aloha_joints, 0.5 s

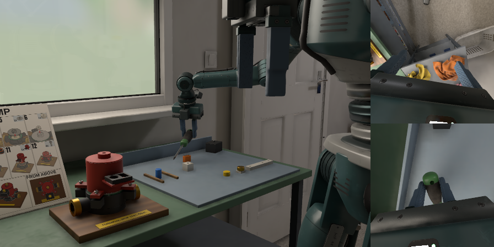R joints -7 59 11 77 45 -87 -79, 312 -642 112, -9 -22 -97, -90 44 -2, 33. L joints 102 72 -90 127 100 -97 56, 345 282 365, 0 0 -100, 0 100 0, 110. Torso joints 493. Base. Camera 492 732 393, -12 -98 -17, -99 12 0
[1.787, 1.256, -1.571, 2.221, 1.750, -1.693, 0.976, 1.00, -0.128, 1.023, 0.187, 1.352, 0.792, -1.515, -1.378, 0.30, 0.493, 0.000, 0.000, 0.000]

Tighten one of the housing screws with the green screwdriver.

[1.788, 1.257, -1.570, 2.221, 1.750, -1.694, 0.976, 1.00, -0.832, 0.886, 0.672, 1.878, 0.556, -1.293, -1.801, 0.24, 0.493, 0.000, 0.000, 0.000]
